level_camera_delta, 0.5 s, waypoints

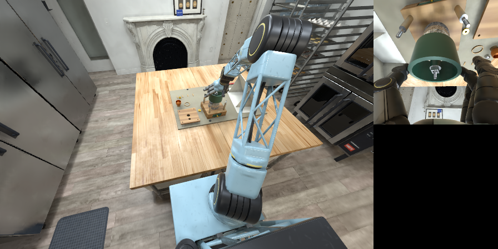R 259 656 899, -3 87 48, -100 0 -6, 113, tips 0 -71 176, 30 95 176, 0 65 178, -30 101 174. Base. Camera 1793, 0 77 64, 100 0 0

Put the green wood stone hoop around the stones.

R500518500500500500485t500535500i500501500m500451493r500506495 B501500500
